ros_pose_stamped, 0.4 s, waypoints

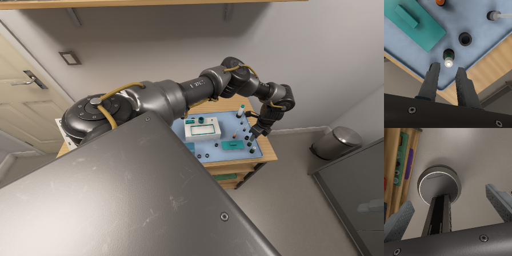R 408 -207 392, 0 0 -100, 0 -100 0, 110. L 614 163 88, -1 0 -100, 100 -5 -1, 25. Base. Head 52 54. Camera 96 56 733, 37 46 -81, 78 -62 0
right_pose: {position: {x: 0.4085, y: -0.2070, z: 0.3924}, orientation: {x: -1.000, y: 0.001, z: 0.000, w: 0.000}}
right_gripper: {position: 0.1100}
left_pose: {position: {x: 0.6141, y: 0.1626, z: 0.0878}, orientation: {x: -0.724, y: -0.690, z: 0.004, w: 0.002}}
left_gripper: {position: 0.0253}
base: {forward: 0.0000, left: 0.0000, turn_left: 0.000}
head: {pan: 0.899, tilt: 0.940}

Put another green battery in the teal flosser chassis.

right_pose: {position: {x: 0.4081, y: -0.2063, z: 0.3926}, orientation: {x: -1.000, y: 0.001, z: 0.000, w: 0.000}}
left_pose: {position: {x: 0.6148, y: 0.1635, z: 0.0445}, orientation: {x: -0.724, y: -0.690, z: 0.002, w: 0.000}}
head: {pan: 0.898, tilt: 0.940}
